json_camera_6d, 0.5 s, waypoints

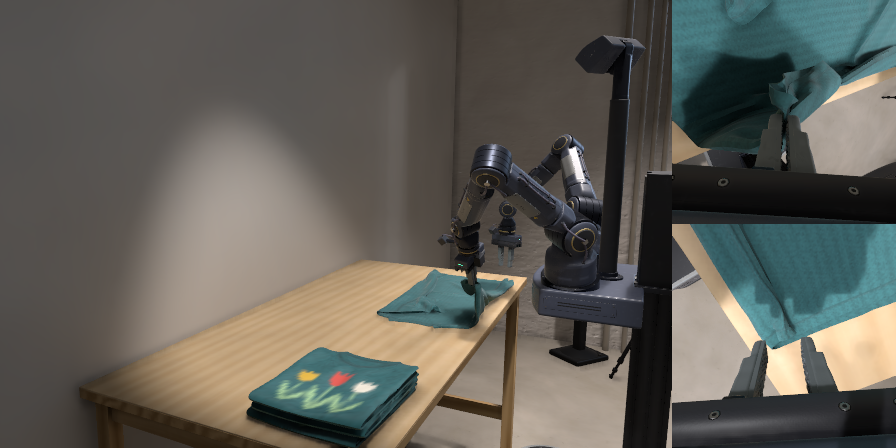R 684 159 2297, 0 99 15, -64 -12 76, 30. L 442 181 1842, 22 81 54, 62 -55 56, 4. Base. Camera 604, 0 -99 -16
{"right": {"position": [0.684, 0.159, 2.297], "rotation": [-0.768, 0.096, -0.633, -0.640, -0.118, 0.759], "gripper": 0.030}, "left": {"position": [0.442, 0.181, 1.842], "rotation": [-0.750, -0.212, 0.626, 0.622, -0.548, 0.560], "gripper": 0.004}, "base": [0.000, 0.000, 0.000]}

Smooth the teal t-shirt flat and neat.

{"right": {"position": [0.691, 0.184, 2.290], "rotation": [-0.551, 0.135, -0.823, -0.834, -0.087, 0.544], "gripper": 0.027}, "left": {"position": [0.442, 0.181, 1.842], "rotation": [-0.750, -0.212, 0.626, 0.621, -0.549, 0.559], "gripper": 0.005}, "base": [0.000, 0.000, 0.000]}
